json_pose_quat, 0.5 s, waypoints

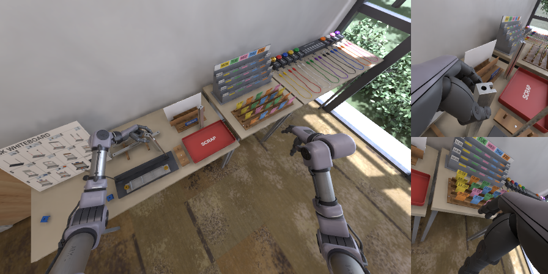R 500 -400 286, 0 0 -100, 100 0 0, 96, tips 15 -12 123, 26 105 124, 5 106 125, -16 106 122, -40 102 103. L 574 321 198, -8 -70 -71, -99 12 0, 33, tips 15 -23 125, 23 -71 126, 5 -71 126, -11 -40 66, -27 -38 59. Base. Head 0 63. Camera 223 0 885, 45 0 -89, 0 -100 0
{"right": {"position": [0.500, -0.400, 0.286], "rotation": [0.000, 0.707, 0.707, 0.000], "gripper": 0.096, "thumb": [0.015, -0.012, 0.123], "index": [0.026, 0.105, 0.124], "middle": [0.005, 0.106, 0.125], "ring": [-0.016, 0.106, 0.122], "little": [-0.040, 0.102, 0.103]}, "left": {"position": [0.574, 0.321, 0.198], "rotation": [0.286, 0.613, -0.691, 0.255], "gripper": 0.033, "thumb": [0.015, -0.023, 0.125], "index": [0.023, -0.071, 0.126], "middle": [0.005, -0.071, 0.126], "ring": [-0.011, -0.040, 0.066], "little": [-0.027, -0.038, 0.059]}, "base": [0.000, 0.000, 0.000], "head": [0.000, 1.100]}

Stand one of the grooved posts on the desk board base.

{"left": {"gripper": 0.005, "thumb": [0.015, -0.032, 0.125], "index": [0.021, -0.060, 0.126], "middle": [0.005, -0.060, 0.126], "ring": [-0.012, -0.040, 0.065]}}
